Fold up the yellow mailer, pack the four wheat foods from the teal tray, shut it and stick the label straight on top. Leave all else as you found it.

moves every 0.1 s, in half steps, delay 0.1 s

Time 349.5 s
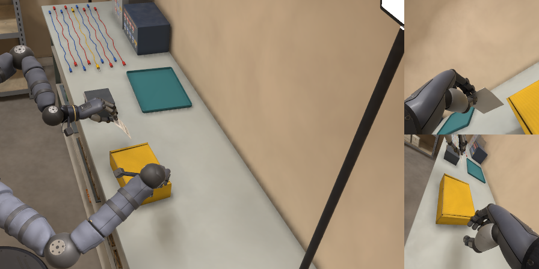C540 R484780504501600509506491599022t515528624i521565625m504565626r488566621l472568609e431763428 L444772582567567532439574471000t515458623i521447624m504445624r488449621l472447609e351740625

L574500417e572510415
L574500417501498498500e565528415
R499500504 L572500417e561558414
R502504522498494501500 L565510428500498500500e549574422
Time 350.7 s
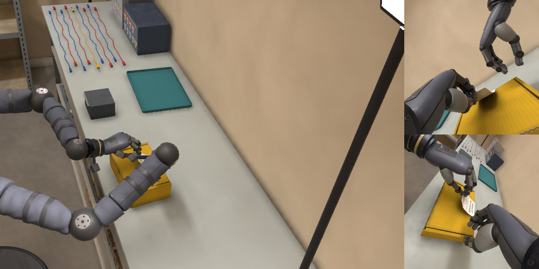C540 R488784530500600501481499598022t515528624i521565625m504565626r488566621l472568609e443764459 L466786549556578528430562465000t515458623i521447624m504445624r488449621l472447609e374765593

R505508555495484497500 L488518495489500520500t500495498i500505498m500504497
R503504532498490499500 L493508496493500512500
hold
hold
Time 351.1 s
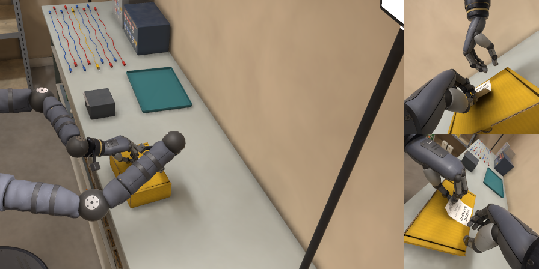C540 R489786540500600498472502596022t515528624i521565625m504565626r488566621l472568609e444762469 L464790548546586523423552462000t515458623i521447624m504446623r488449621l472447609e374763593

hold
hold
hold
L495500497501496502500
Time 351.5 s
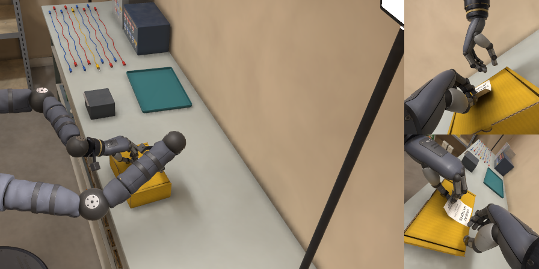C540 R489786539500600498472502596022t515528624i521565625m504565626r488566621l472568609e444762469 L464790548546586523423552462000t515458623i521447624m504446623r488449621l472447609e374763593

L490502494499492502500
L488502493499492502500
L490504493497494505500
L492508494494496508500
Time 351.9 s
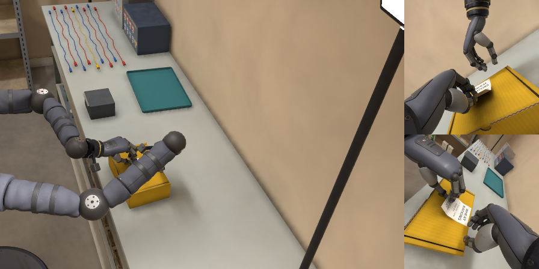C540 R489786539500600499472502596022t515528624i521565625m504565626r488566621l472568609e444762469 L462790547544586524424550458000t515459623i521447624m504446623r488449621l472447609e375764591

L493512496493498510500
L496508499496500507500
hold
hold
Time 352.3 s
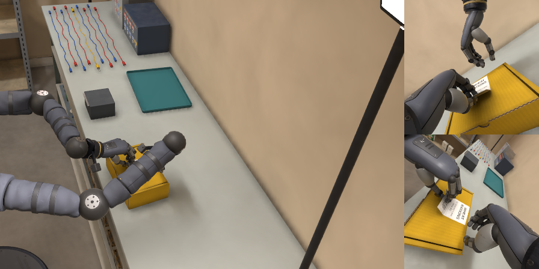C540 R489786539500600498472502596022t515528624i521565625m504565626r488566621l472568609e444762469 L461792546538590522422544455000t515459623i521447624m504446623r488449621l472447609e375765590

hold
hold
R491502513
R480506526500498500500
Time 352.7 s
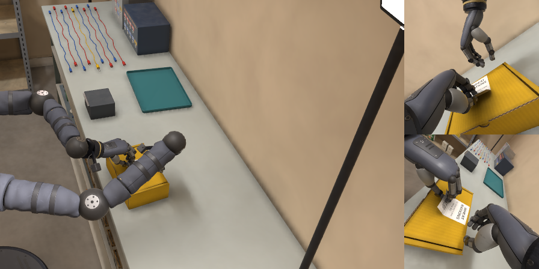C540 R489786539500600499472502596022t515528624i521565625m504565626r488566621l472568609e444762469 L461792546538590522422544455000t515459623i521447624m504446623r488449621l472447609e375765590

R468510540500496500500
R461514546500496500500
R463518546500496500500
R467522538e498510507
